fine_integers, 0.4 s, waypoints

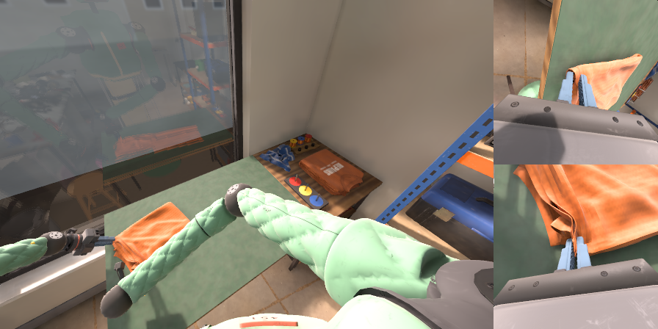R 456 387 22, 62 9 -78, 45 -86 26, 7. L 625 564 28, 28 -55 -79, 36 -70 62, 12. Base. Head -12 43. Camera 143 -5 880, 71 -15 -69, -20 -98 1
45601,38686,2225,27563,8050,10071,680,62493,56406,2792,24162,5898,2020,1224,0,0,0,-2033,7508

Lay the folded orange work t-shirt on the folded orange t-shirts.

45632,38635,2102,27589,8051,10015,461,62503,56307,3455,24151,5903,2013,1794,-2,4,3,-2045,7505
